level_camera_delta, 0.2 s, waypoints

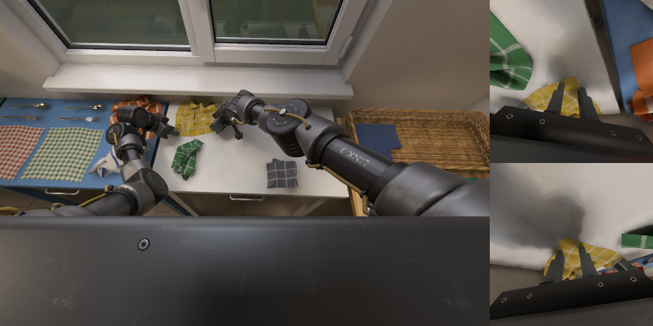R -128 717 529, -45 83 32, -57 0 -82, 28. L -308 718 502, 33 88 34, -72 0 69, 26. Base. Head 0 64. Camera 1538, 0 90 43, 100 0 0

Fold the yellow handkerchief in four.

R500502500500500500500 L500502500500500500500 B500500501 E498500
